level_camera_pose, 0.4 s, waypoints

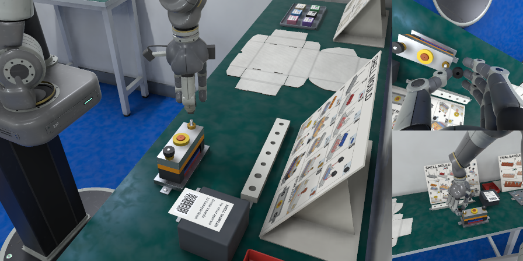R -38 523 800, 0 100 5, 3 -5 100, 24, tips 0 -24 176, 30 20 178, 0 23 179, -30 22 177. Camera 670, -3 61 79, 100 5 0
R491631450500600505503495600024t500500500i500500500m500500500r500500500

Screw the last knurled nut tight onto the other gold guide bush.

R491631443497600504440495580021t500501500i500499499m500497499r500499500
